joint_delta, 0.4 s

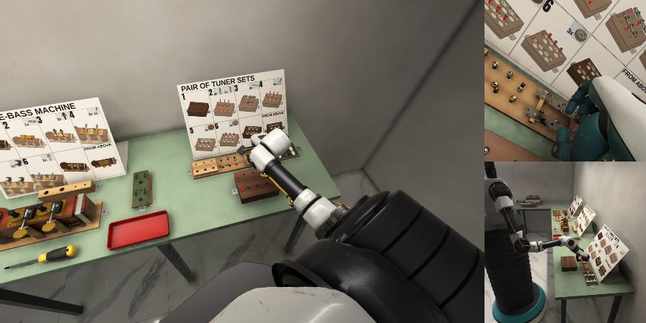R joints 3 28 87 10 -52 27, 471 -452 56, 6 -2 -100, 92 -39 7, 11, tips 17 28 106, 18 65 107, 6 44 74, -10 40 66, -21 39 59. Torso joints 451. Base. Head -38 52. Camera 50 -52 747, 49 -38 -78, -62 -79 0

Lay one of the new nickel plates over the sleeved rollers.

R512495449497547487500t500500500i500501500m500500500r500500500l500500501 B500500500
